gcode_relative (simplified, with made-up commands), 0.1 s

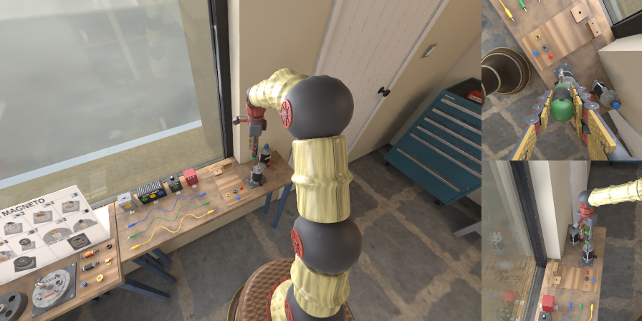R 648 -40 294, -1 -1 -100, 97 -26 -1, 31. Camera 52 173 952, 63 -16 -76, -24 -97 0

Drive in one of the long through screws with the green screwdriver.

G91 G1 X0.1 Y-0.4 Z-0.1 A-0.1 B0.0 C-12.7 S18.2
